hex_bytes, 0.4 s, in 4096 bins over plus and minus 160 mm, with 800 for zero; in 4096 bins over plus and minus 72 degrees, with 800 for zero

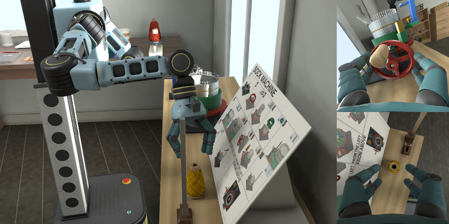R 45 443 716, 11 91 -40, -97 0 -26, 51, tips 18 -34 131, 19 34 131, -19 34 131, -19 -34 131. L 103 496 1255, 1 0 -100, -93 38 -1, 85, tips 19 49 131, 19 -51 131, -19 -52 131, -19 50 132. Base. Camera 1321, -2 42 91, 100 4 0

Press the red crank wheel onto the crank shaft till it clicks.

7F47FF7EC80080080089480080080080080080080080080080080080080380086D80080080060980981B80C7DA80F7FF7DA8017FF7DA7E67FF800801801
